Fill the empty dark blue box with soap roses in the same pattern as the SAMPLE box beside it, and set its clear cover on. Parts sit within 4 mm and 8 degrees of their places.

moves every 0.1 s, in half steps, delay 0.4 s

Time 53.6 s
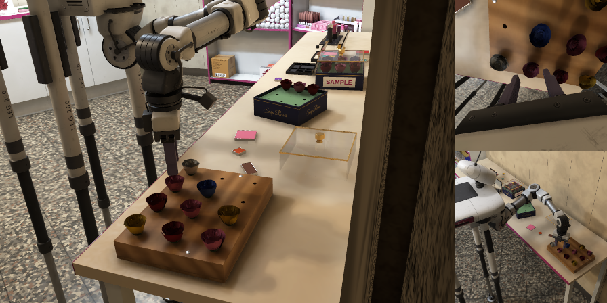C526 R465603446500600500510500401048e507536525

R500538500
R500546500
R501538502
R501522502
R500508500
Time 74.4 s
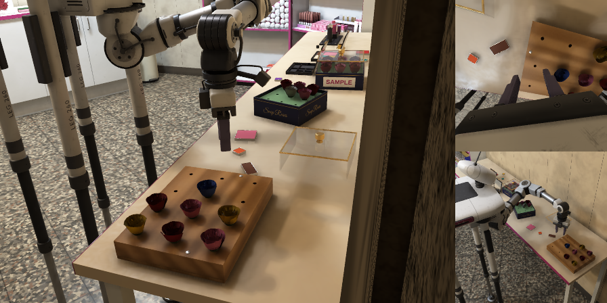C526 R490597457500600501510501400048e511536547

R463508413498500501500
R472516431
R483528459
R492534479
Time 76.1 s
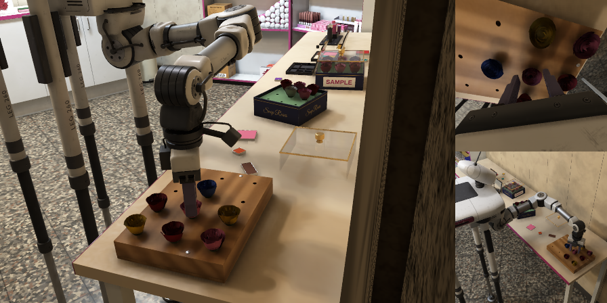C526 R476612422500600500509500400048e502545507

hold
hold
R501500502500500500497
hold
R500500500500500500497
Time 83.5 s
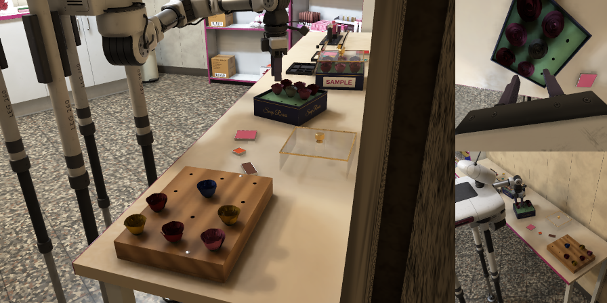C526 R527597576500600500509500400048e458548633

R449500389
R449500389
R449500389
R449500389
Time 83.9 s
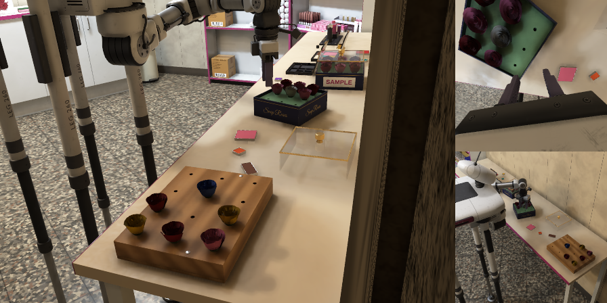C526 R519597559500600500509500400048e463546630

R449500389
R449500389
R449500389
R447500388
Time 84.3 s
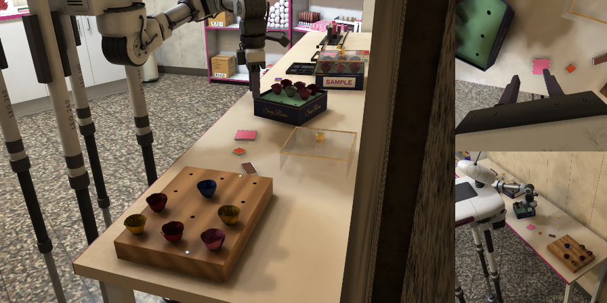C526 R507597534500600501509501400048e479541619

R447500388
R449500389
R449500389497500499500
R449498389
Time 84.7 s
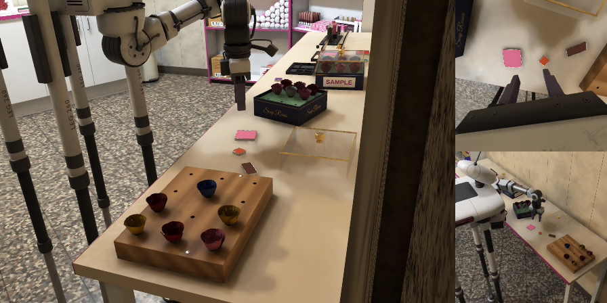C526 R498597514499600501509501400048e491538606

R447498390
R447500390
R447500390
R447500390
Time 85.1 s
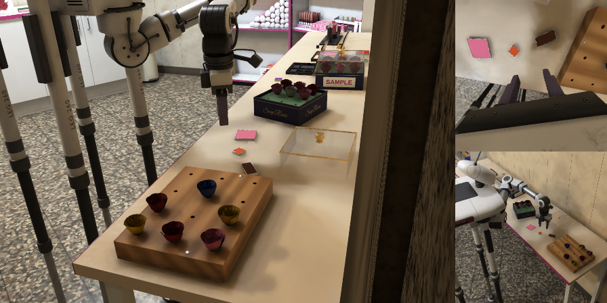C526 R488597492500600500510500400048e504533583

R447498390
R447500390
R447500390
R448500392
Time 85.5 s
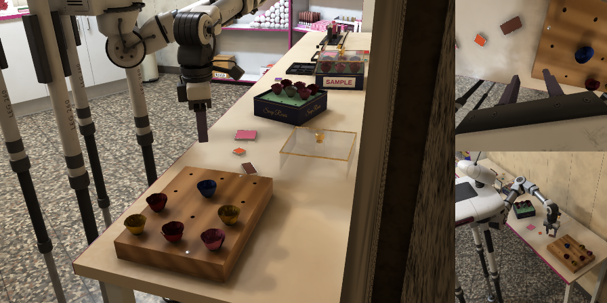C526 R477597469500600500510500400048e509530556

R453500396
R460508412
R469516431
R482528458
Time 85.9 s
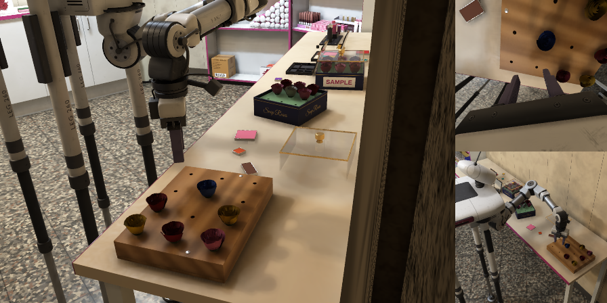C526 R467597447500600500510500400048e507530530

R490534478
R497526493
hold
R501500502501500502500
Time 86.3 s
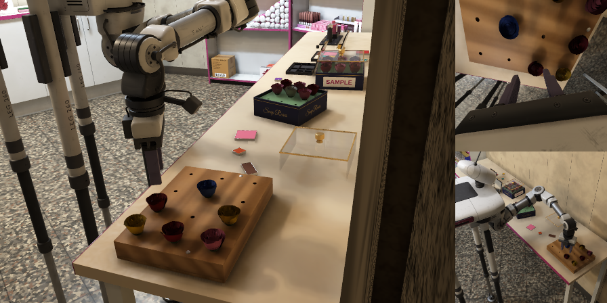C526 R459599430500600500510500400048e501532511

hold
hold
R502520499
R502540499
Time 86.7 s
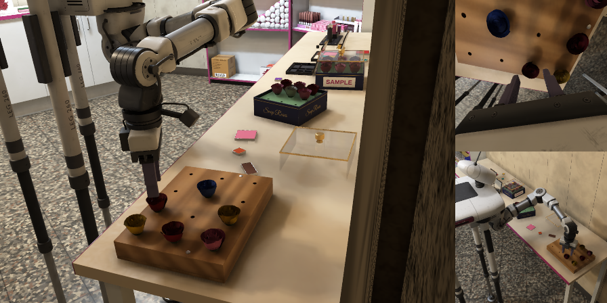C526 R458603428500600500509500400048e500535508

R500548500
R500538500
R500522500
hold
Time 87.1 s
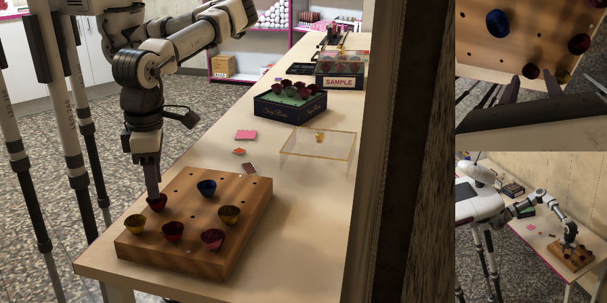C526 R459605428500600500510500400048e500535508

R500500500
R500500500499500498497
hold
R500500500500500500500
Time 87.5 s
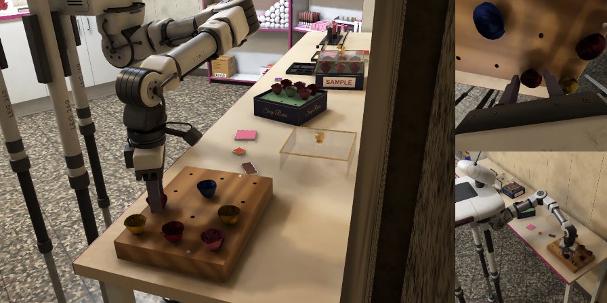C526 R459612428500600500509500400048e501539507

hold
R500500500500500500497
hold
R500500500500500500497
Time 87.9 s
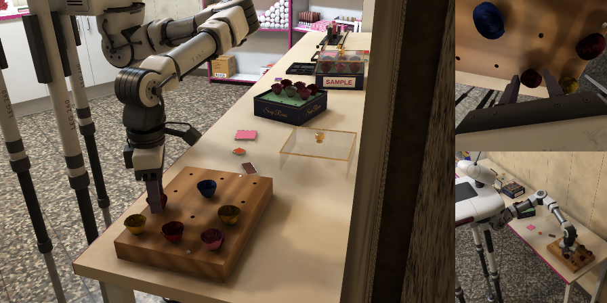C526 R459612428500600500509500400046e501539507

hold
R500500500500500500497
hold
R500496500500500500497
